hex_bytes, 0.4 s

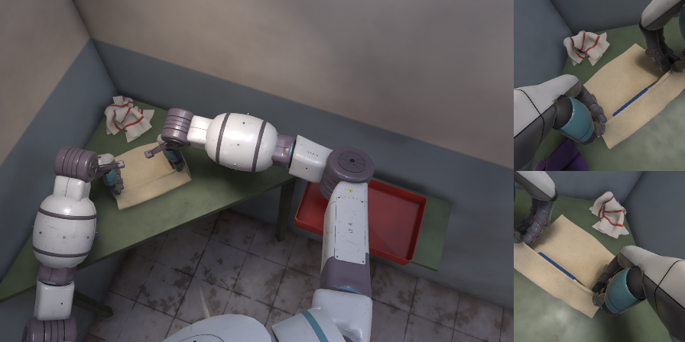R -249 1231 603, 13 94 -31, -49 34 80, 0, tips 24 52 151, 31 70 154, 6 70 154. L -430 1229 524, 13 94 -32, 24 -35 -91, 0, tips 22 -53 151, 30 -68 154, 6 -66 152. Base. Camera 1286, 0 90 43, 100 0 0

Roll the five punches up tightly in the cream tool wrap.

7D49007D68E682E805FFF8008008008008008008008008007D66F47C872D81F800FFF800800800800800800800800800800800800
